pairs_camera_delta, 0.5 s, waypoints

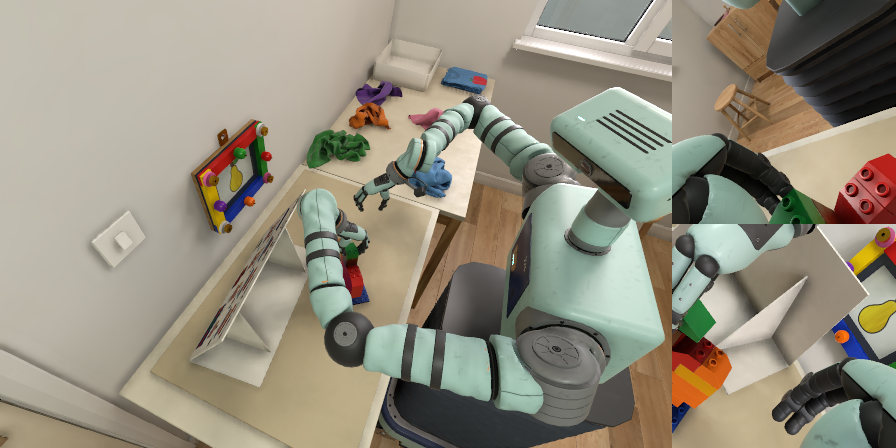R 99 -47 926, -6 64 76, -100 -1 -7, 42, tips 13 12 104, 18 66 105, 3 66 105. L 42 73 864, -7 65 76, -97 14 -21, 26, tips 12 -20 104, 18 -59 105, 3 -59 105. Base. Camera 868, 6 -65 -76

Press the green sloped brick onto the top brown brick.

R: position x=+0 y=+0 z=+0 grip=+1 thumb thumb_x=+0 thumb_y=+0 thumb_z=+0 index index_x=+0 index_y=+0 index_z=+0 middle middle_x=+0 middle_y=+0 middle_z=+0 | L: position x=-1 y=+9 z=+11 rotation rx=-0.1 ry=+0.1 rz=+0.0 grip=-15 thumb thumb_x=+4 thumb_y=-30 thumb_z=-12 index index_x=-1 index_y=+19 index_z=-6 middle middle_x=+1 middle_y=+11 middle_z=-3 | base forward=+0 left=+0 turn_left=+0.0
